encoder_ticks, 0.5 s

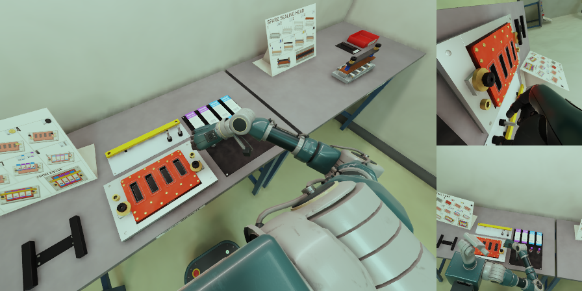R joints 7 54 -21 113 78 -47 -87, 491 -170 979, 64 6 -77, -9 100 1, 19, tips 15 23 124, 15 70 125, 6 44 74, -10 40 66, -21 39 59. Torso joints 831. Base. Head -30 56. Camera 114 -40 1540, 48 -28 -83, -50 -87 0
2129,2657,1806,3337,2937,1510,1057,19,15,23,124,15,70,125,6,44,74,-10,40,66,-21,39,59,831,0,0,2048,1708,2686

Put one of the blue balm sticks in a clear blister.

1974,2691,1964,3266,3166,1597,706,18,15,24,125,15,70,126,6,43,75,-10,40,65,-21,39,60,832,0,0,2048,1710,2685
